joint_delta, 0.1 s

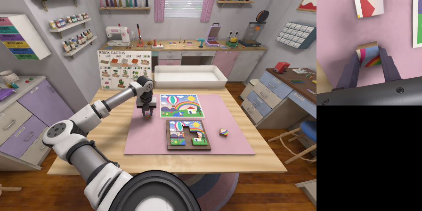R joints -59 86 86 110 92 95 132, 709 31 39, 0 0 -100, -6 -100 0, 35. Torso joints 635. Base. Camera 251 -5 569, 70 -5 -71, -7 -100 0

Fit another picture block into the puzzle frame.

R503513482504481512492495 B500500500
